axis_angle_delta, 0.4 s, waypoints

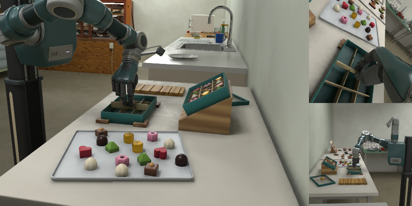R 469 -52 48, 1 0 -100, 19 -98 0, 0, tips 15 38 124, 24 52 126, 7 54 125, -10 41 62, -21 40 57. Base. Camera 992 -927 352, -42 86 -29, 90 44 3

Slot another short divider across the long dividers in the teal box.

position: 0.0 -0.1 -1.2; gripper: 0.0; thumb: 0.0 0.3 0.0; index: -0.1 -0.2 0.0; middle: 0.0 -0.1 -0.1; ring: 0.0 0.0 0.0; little: 0.0 0.0 0.0
